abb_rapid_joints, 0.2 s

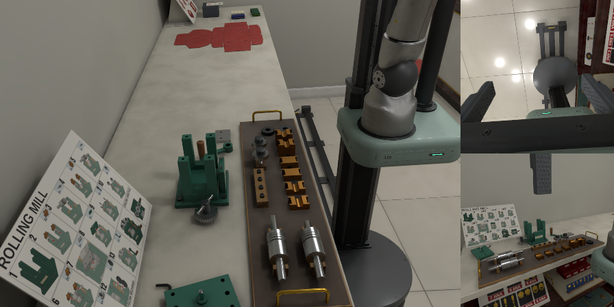R joints -20 4 -2 100 0 76 18, 446 130 366, 0 0 -100, 0 -100 0, 110. Torso joints 513. Base. Camera 1049 -441 718, -83 -3 -56, 1 100 -7
MoveAbsJ [-19.8,4.4,-2.1,99.5,0.1,76.0,17.6], vmax, fine, tool0;
g_MoveTo 110.0;
Set_torso [512.8];
Set_base [0.0,0.0,0.0];

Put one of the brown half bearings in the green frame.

MoveAbsJ [-19.9,4.3,-2.1,99.6,0.1,76.1,17.8], vmax, fine, tool0;
Set_base [46.4,-1.2,-0.1];
